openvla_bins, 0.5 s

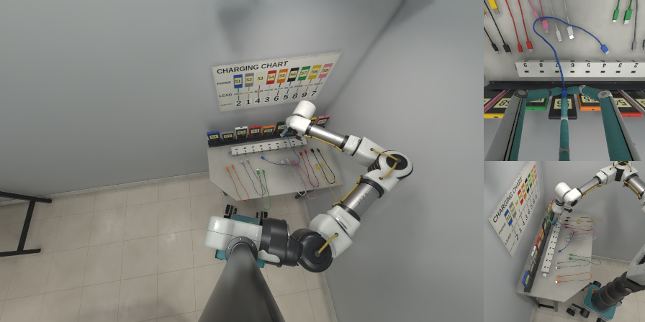R 259 -166 1062, -3 15 99, -93 -36 3, 13, tips 0 -12 199, 11 6 199, -12 7 198. Base. Camera 1096, -1 -36 -93

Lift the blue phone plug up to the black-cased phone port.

127 112 133 123 128 127 0 128 128 128 128 128 128 128 128 128 128 128 128
